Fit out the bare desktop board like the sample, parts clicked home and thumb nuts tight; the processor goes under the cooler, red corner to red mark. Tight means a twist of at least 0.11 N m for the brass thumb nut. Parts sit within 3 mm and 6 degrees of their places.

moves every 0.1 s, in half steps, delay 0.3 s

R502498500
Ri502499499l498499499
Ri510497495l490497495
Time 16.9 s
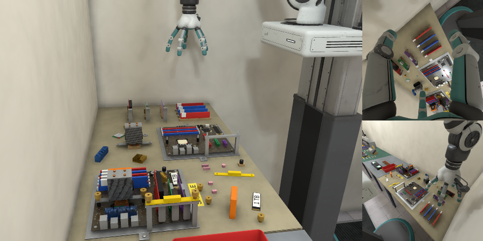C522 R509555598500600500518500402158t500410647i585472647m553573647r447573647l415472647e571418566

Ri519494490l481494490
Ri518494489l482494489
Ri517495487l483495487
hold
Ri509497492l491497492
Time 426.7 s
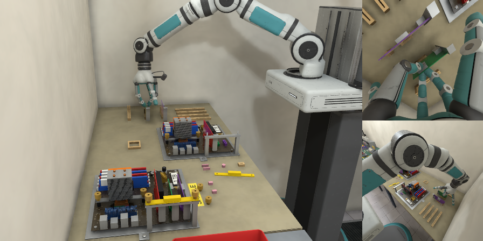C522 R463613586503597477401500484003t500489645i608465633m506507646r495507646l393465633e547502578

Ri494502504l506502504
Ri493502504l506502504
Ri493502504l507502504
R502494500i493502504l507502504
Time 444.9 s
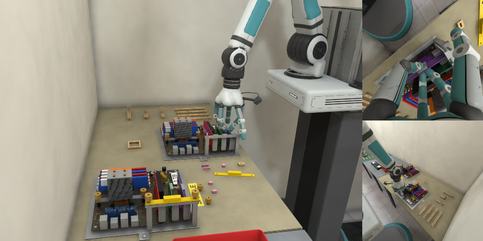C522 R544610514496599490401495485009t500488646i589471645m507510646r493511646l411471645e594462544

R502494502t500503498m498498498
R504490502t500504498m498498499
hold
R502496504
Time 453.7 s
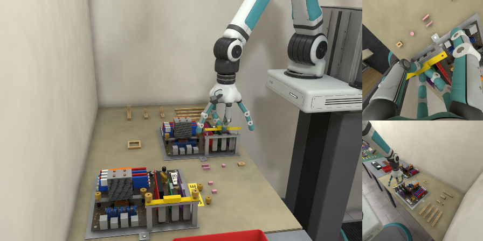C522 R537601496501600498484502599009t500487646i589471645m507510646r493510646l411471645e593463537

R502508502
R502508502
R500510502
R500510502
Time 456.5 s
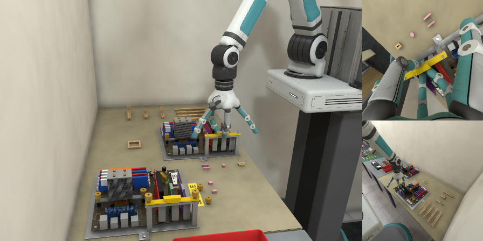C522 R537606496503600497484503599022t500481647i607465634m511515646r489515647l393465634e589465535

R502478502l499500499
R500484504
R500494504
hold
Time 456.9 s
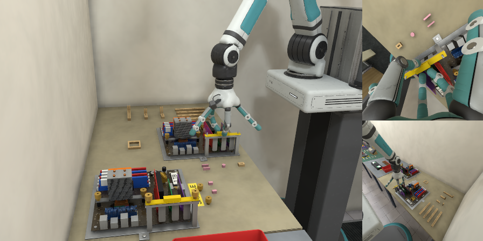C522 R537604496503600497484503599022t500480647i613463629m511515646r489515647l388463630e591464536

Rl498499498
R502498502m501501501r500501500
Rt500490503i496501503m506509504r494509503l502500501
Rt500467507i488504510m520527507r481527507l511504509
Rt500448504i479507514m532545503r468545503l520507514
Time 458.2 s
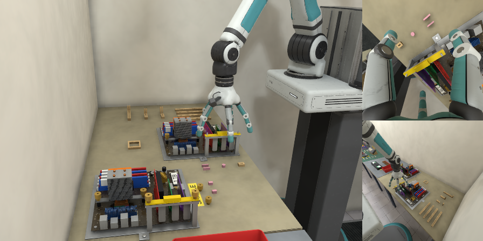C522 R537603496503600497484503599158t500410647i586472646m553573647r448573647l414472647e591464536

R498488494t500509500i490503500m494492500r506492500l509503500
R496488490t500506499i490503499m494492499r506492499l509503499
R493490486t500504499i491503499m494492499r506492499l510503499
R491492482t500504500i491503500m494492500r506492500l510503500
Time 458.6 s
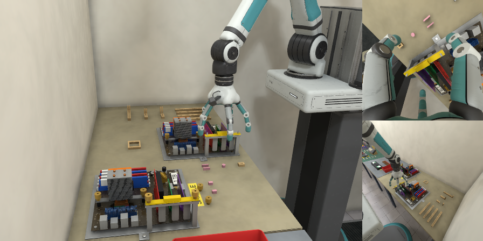C522 R536602495503600497484503599143t500423647i576475647m547565647r453565647l423475647e591464536

R489492476t500505500i490503500m494492500r506492500l510503500
R487494474t500506500i489503500m494491500r506491500l510503500
R485494471t500507500i489504500m493491500r507491500l511503500
R483494467t500508500i489504500m493491500r507491500l511503500
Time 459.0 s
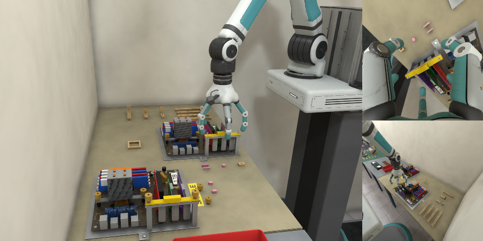C522 R534600490503600497484503599122t500429647i565479647m540555647r460555647l435479647e590465535

R483496465t500508500i489504500m493491500r507490500l511504500
R481498465498498500500t500508500i489503500m493490500r507490500l511504500
R481498465498488500500t500508500i489503500m493490500r507490500l511504500
R483498467500478502500t500509500i489503500m493490500r507491500l511504500
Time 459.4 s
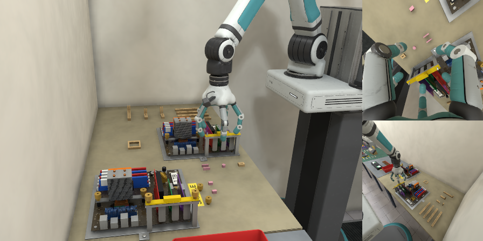C522 R530599483503600497484503599097t500439647i551484647m532544646r468544647l448483647e587467531

R485498469500470502500t500510500i489504500m493491500r507491500l511504500
R485498471498466502500t500510500i489504500m494491500r507491500l511503500
R485498475498464502500t500511500i489504500m494491500r507490500l511503500
R487498478498464502500t500511500i489504500m493490500r507490500l511503500
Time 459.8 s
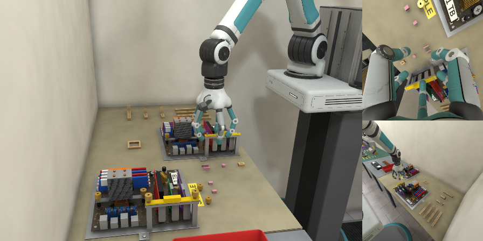C522 R526599475503600498469503595071t500450647i538487647m523533647r477533647l461488647e584471526

R489496478498466502500t500511500i489504500m493490500r507490500l511504500
R491496478500466502500t500511500i494502500m497495500r503495500l505502500
R491498480500464502500t500511500i494502500m497496500r503495500l506502500
R489498482500464502500t500511500m498497500
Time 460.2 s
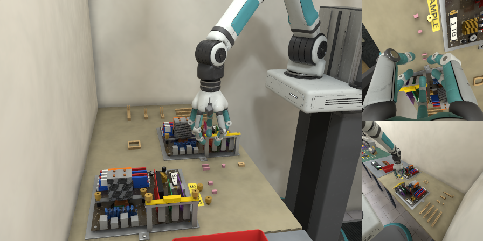C522 R522599469502600497445504583043t500464647i525492647m516522647r485521647l474492647e582473523

R489498482500464502500t500506500
R491498482498466502500t500505500
R491498482498466500500t500503498i495501497m496495497r503495497l506502497
R491498482500464500500t500502500i500500499m499500500r500500499l501500500
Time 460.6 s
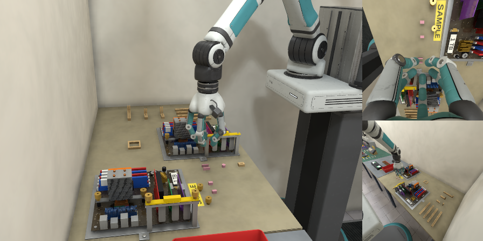C522 R520599464502600498424502565028t500477647i520494647m513517647r488517647l480493647e580476520

R491498482500464502500r500501500
R491498482500466502500i502499501r499502501l498499501
R491500484500466502500
R491502482500464502500m501500500
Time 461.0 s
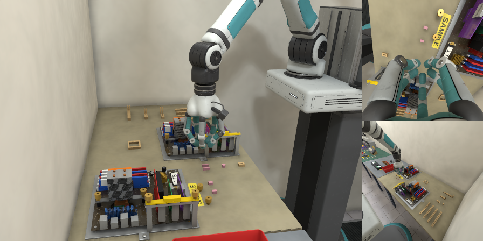C522 R517599460501600498409502542024t500479647i518494646m511516646r489516646l482494646e578478518

R491502482498464500500
R491504484500464500500
R491504484500466502500
R491506484500466502500
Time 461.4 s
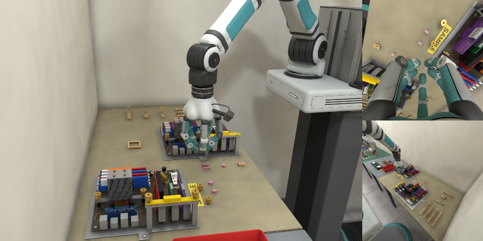C522 R515600455501600499401502516025t500479647i519494646m512516647r488516646l481494647e577481515

R491508484500464502500
R493510484500464500500
R493514484500466500500
R491514486498466502500
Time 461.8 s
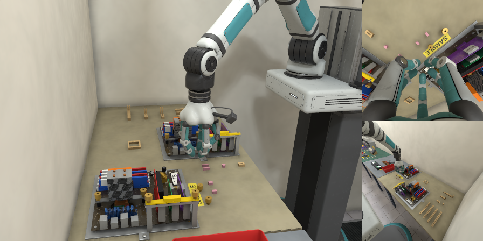C522 R513602451500600499401500488025t500479647i519494646m512516647r488516646l481494647e575485512

R494518488498466502500
R496520490500468502500
R498524494500470500500
R498522494500472500500
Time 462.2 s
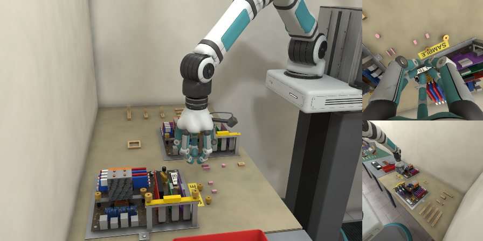C522 R511606448500600499407500462025t500479647i519494646m512516647r488516646l481494647e573489509

R500524498500474500500
R500522500500478502500
R500520502500486502500
R502516502500494500500
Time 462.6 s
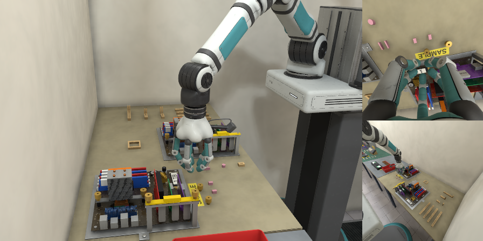C522 R510612446500600500418500443025t500479647i519494646m512516647r488516646l481494647e571493507

R502512502500498500500
R500510502
hold
hold
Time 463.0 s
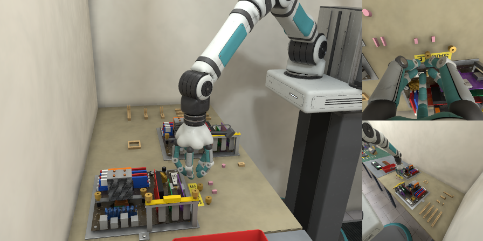C522 R510616446500600500422500437025t500479647i519494646m512516647r488516646l481494647e570495506

R502496502
hold
hold
R510502498500476500500
R518506491500454500500
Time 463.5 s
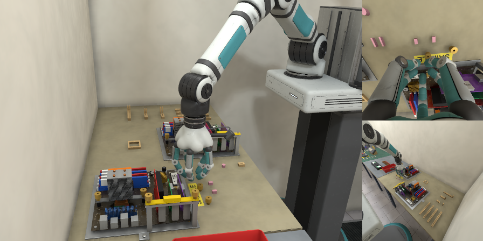C522 R510617446500600500422500437025t500479647i519494646m512516647r488516646l481494647e570495505

R520510491498452500500
R516512493498456500500
R516514495500460500500
R514514495500464500500
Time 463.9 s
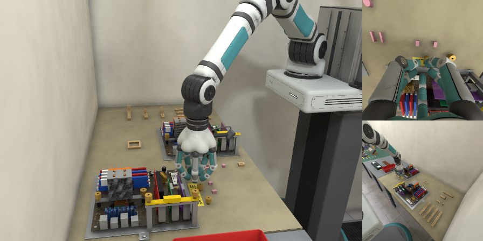C522 R513618444500600500441500419025t500479647i519494646m512516647r488516646l481494647e570496504

R510514498500478500500
R504514500500492500500
R502512502500498500500
R502510502
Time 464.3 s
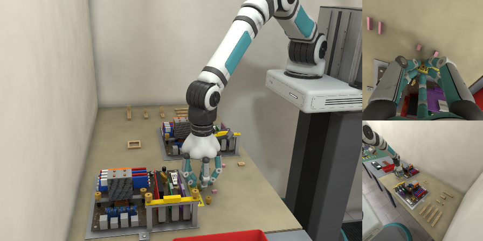C522 R515622443500600500464500407025t500479647i519494646m512516647r488516646l481494647e571497503

hold
Rt500502500i499501500m499498500r501499500l502501500
Rt500506500i496502500m497496500r502496500l505502500
R500498502l505502500
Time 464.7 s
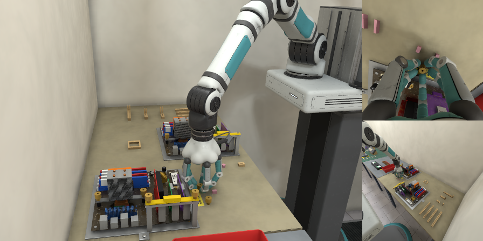C522 R515625443500600500464500407025t500479647i519494646m512516647r488516646l481494647e570499502

Rt500506500i495501500m496496500r503496500l506502500
Rt500506500i495501500m496496500r503496500l506502500
Ri495501500m499499499r503496500l504501499
Rt500503498i497501499m498497498r502498499l504501498
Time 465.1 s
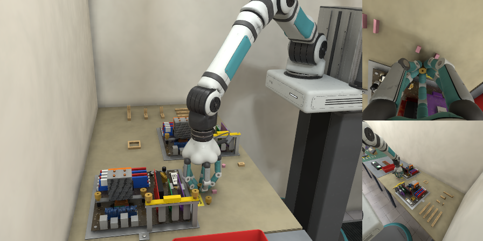C522 R515625443500600500464500407015t500485647i516495647m509513647r490513647l485495647e570499502

Rt500507495i492502495m494492494r505494495l509503494
Rt500510494i487504492m491487492r508490492l514504492
Rt500511494i486504491m490486491r508488491l515505491
Rm491487491r508489492
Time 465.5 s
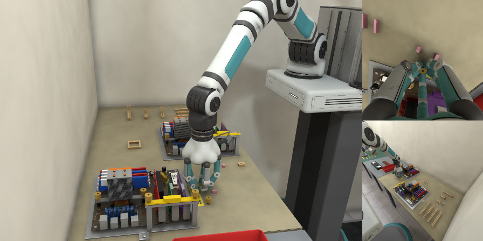C522 R515625443500600500464500407012t500487647i514496647m509512647r491512647l487496647e570499502

hold
Ri487504492
hold
hold
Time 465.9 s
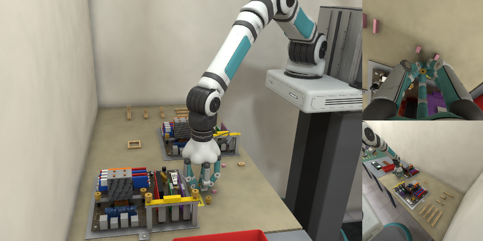C522 R515625443500600500464500407011t500487647i513496646m508511647r492511646l487496647e570499502

R502476504500494500500m491489492l515504491
R502448504500484500500
R502418512500464500500
R505400524500444500500
R510398546500428500500
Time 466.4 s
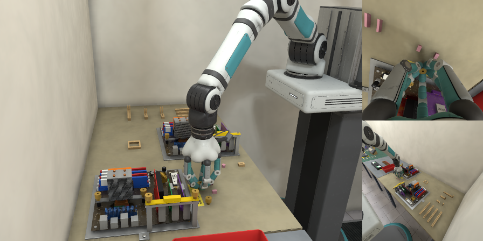C522 R515619443500600500470500405011t500487647i513496646m508511647r492511646l487496647e571496503

R515410565500418500500
R519436583500414500500
R522460597500412500500
R522480607500412500500
